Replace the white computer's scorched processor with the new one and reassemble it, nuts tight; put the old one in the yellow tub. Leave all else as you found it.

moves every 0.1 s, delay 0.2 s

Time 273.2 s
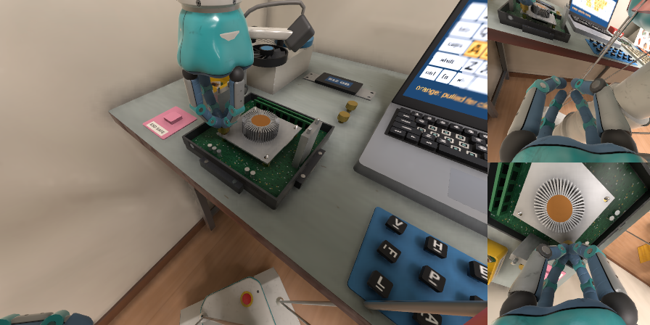C550 R492540306499600501418500443001t500493623i507500623m500507623r493500623e556462327 L468549243581527552541411481013t500514623i513500624m500487624r487500623e387515157 E479550

R501512501499561500500
R501512501499561499500
R501512500499561499500
R501512500499561500500
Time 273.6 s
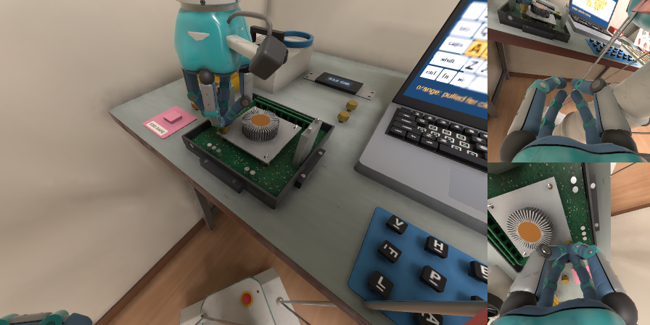C550 R492540306499600501404499529001t500493623i507500623m500507623r493500623e557464327 L468549243581527552541411481013t500514623i513500624m500487624r487500623e387515157 E479550

R502512500499561500500e500512499
R501512500499561500500
R501512499499561499500
R501512499499561500500
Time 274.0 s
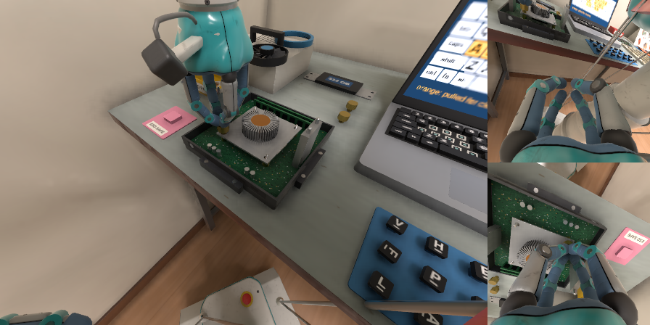C550 R492540306500600501463499593001t500493623i506500623m500507623r493500623e558468327 L468549243581527552541411481013t500514623i513500624m500487624r487500623e387515157 E479550

R502512499499557500500e502513499
R502512499499536499500
R502512499499514499500
hold
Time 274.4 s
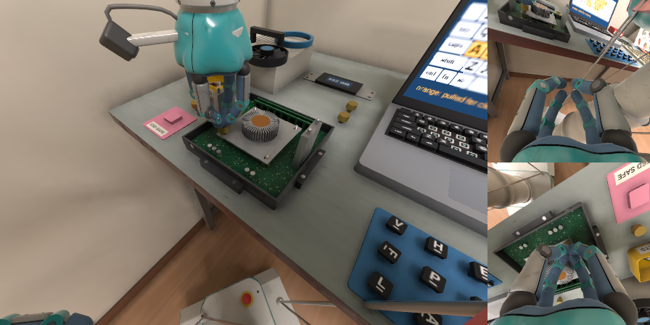C550 R492540306500600501547499588001t500493622i506500623m500507623r493500623e558471327 L468549243581527552541411481013t500514623i513500624m500487624r487500623e387515157 E479550

hold
R502506499
R502499499
R502488499499499499500
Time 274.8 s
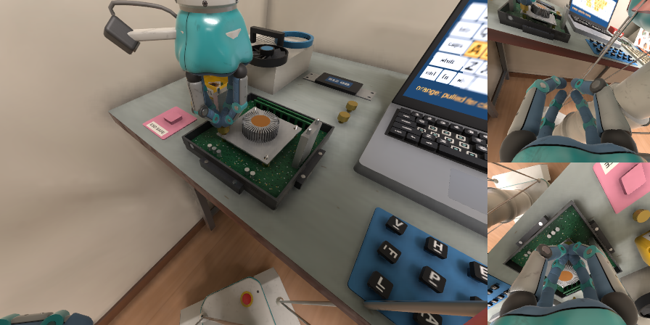C550 R492540306500600501556499583001t500493622i506500623m500507623r493500623e558471327 L468549243581527552541411481013t500514623i513500624m500487624r487500623e387515157 E479550

R503477500500496500500
R508472502500490500500r506500497
R514474505500484500500
R511485504500487500500
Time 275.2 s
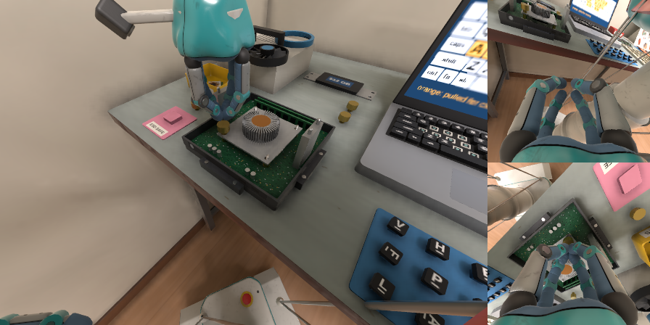C550 R492535306501600500554500584002t500492623i507500623m500507623r493500623e559468327 L468549243581527552541411481013t500514623i513500624m500487624r487500623e387515157 E479550

R504495501
hold
hold
R502495500500499500500
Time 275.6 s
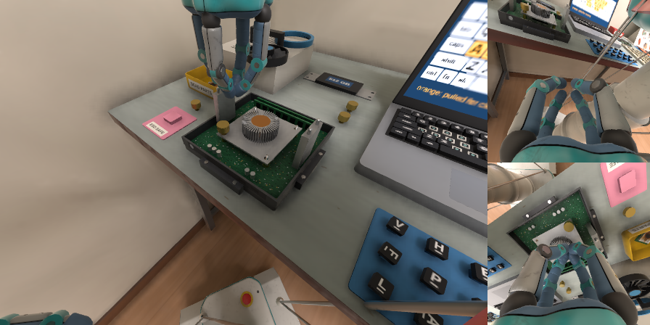C550 R496529308501600500540500592002t500492623i507500623m500507623r493500623e564464327 L468549243581527552541411481013t500514623i513500624m500487624r487500623e387515157 E479550

R503490500500497500500
R509490503500493500500
R519493507500487500500
R529499512500478500500
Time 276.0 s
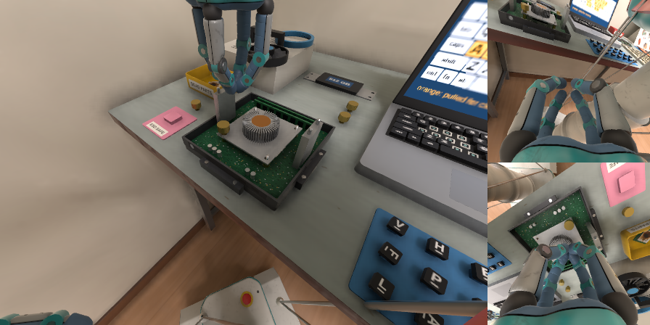C550 R497527308501600500538500593002t500492623i507500623m500507623r493500623e565462327 L468549243581527552541411481013t500514623i513500624m500487624r487500623e387515157 E479550

R536504514500469500500
R539507515500462500500
R539508515501457500500
R539509515501454500500
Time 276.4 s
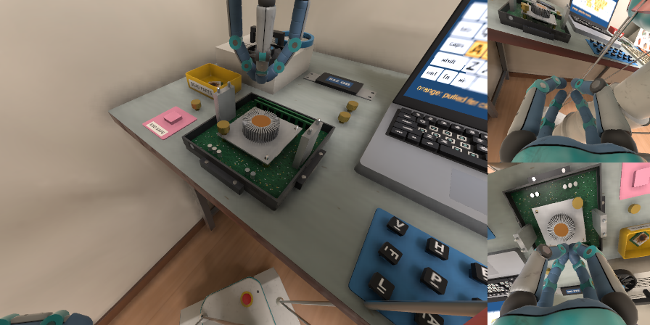C550 R508526312501600500506500600002t500492623i507500623m500507623r493500623e578461326 L468549243581527552541411481013t500514623i513500624m500487624r487500623e387515157 E479550

R538509515500453500500e538495487
R537508515500454500500e535494486
R536508515500454500500e532496485
R538508515500455500500e532494483
